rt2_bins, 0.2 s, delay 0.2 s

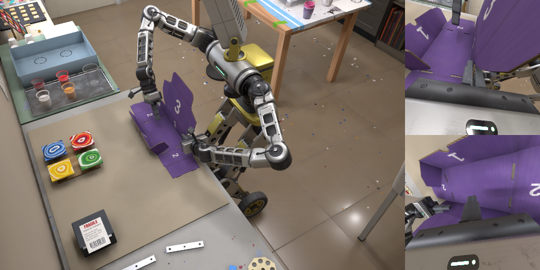R 412 -44 79, 0 54 -84, 3 -84 -54, 0. L 344 104 56, 1 -92 -38, -100 0 -4, 3. Base. Camera 783 1088 1196, -33 -61 -72, -88 47 0

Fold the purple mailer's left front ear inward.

0 145 114 132 133 99 159 255 128 128 128 128 128 128 255 128 128 128
